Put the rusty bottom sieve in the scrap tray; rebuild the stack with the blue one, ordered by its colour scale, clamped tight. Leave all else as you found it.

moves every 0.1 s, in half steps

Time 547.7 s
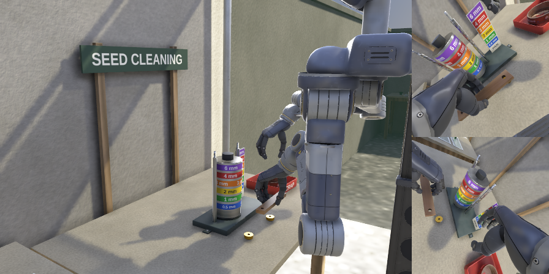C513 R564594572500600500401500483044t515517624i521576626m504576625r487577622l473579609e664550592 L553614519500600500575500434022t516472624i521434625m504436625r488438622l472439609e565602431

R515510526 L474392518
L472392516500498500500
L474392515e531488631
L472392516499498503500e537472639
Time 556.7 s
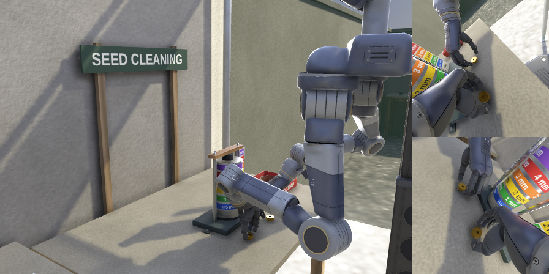C513 R558638540500600500402500482044t515517624i521576626m504576625r487577622l473579609e655581577 L535639507500600500451500413045t515483624i521423626m504424625r487423622l472421609e567601429

Le521504524
hold
Le513502515
hold
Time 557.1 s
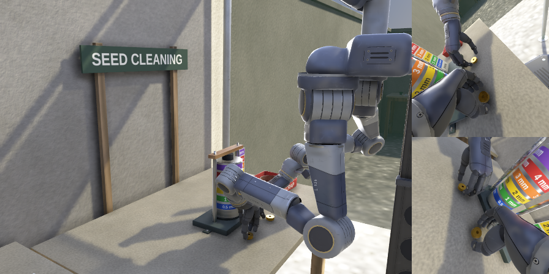C513 R558638540500600500402500482044t515517624i521576626m504576625r487577622l473579609e655581577 L535639507500600500451500413045t515483624i521423626m504424625r487423622l472421609e571602433

Le510502515
hold
Le508500512
hold
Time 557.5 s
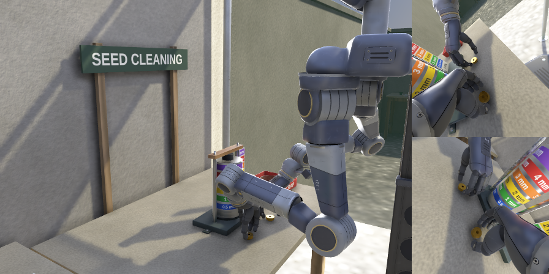C513 R558638540500600500402500482044t515517624i521576626m504576625r487577622l473579609e655581577 L535639507500600500451500413045t515483624i521423626m504424625r487423622l472421609e573602435

hold
Le507500510
hold
hold
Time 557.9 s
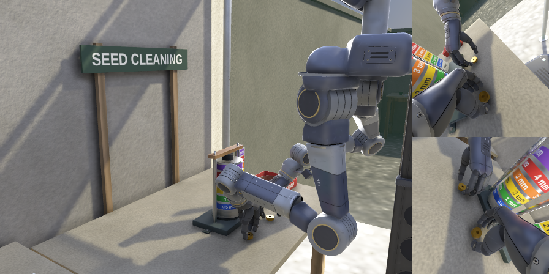C513 R558638540500600500402500482044t515517624i521576626m504576625r487577622l473579609e655581577 L535639507500600500451500413045t515483624i521423626m504424625r487423622l472421609e574602437

Le506500508
hold
L499498498
Le505500507
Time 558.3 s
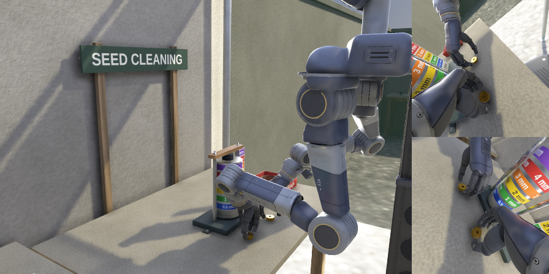C513 R558638540500600500402500482044t515517624i521576626m504576625r487577622l473579609e655581577 L535639507500600500451500413045t515483624i521423626m504424625r487423622l472421609e575602438

hold
hold
Le506500508
hold
